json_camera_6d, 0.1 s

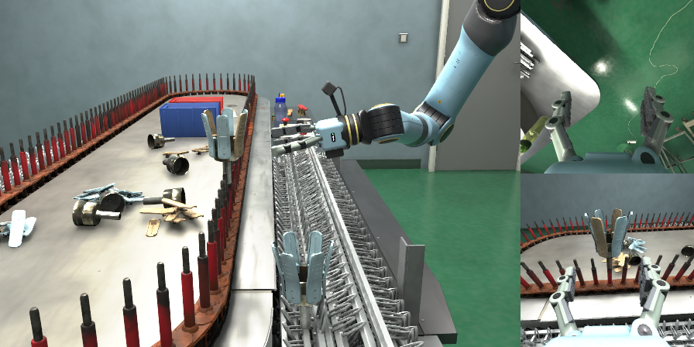R 27 -59 1001, -98 18 10, 5 -29 96, 96. L 443 144 386, 2 96 28, 70 19 -69, 104. Camera 417, -1 -96 -28
{"right": {"position": [0.027, -0.059, 1.001], "rotation": [-0.203, -0.940, -0.273, 0.047, -0.288, 0.957], "gripper": 0.096}, "left": {"position": [0.443, 0.144, 0.386], "rotation": [0.717, -0.205, 0.667, 0.697, 0.190, -0.691], "gripper": 0.104}}

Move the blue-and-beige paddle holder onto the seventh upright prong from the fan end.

{"right": {"position": [0.022, -0.063, 1.009], "rotation": [-0.201, -0.941, -0.273, 0.056, -0.290, 0.955], "gripper": 0.096}, "left": {"position": [0.443, 0.144, 0.385], "rotation": [0.717, -0.205, 0.667, 0.697, 0.190, -0.691], "gripper": 0.104}}
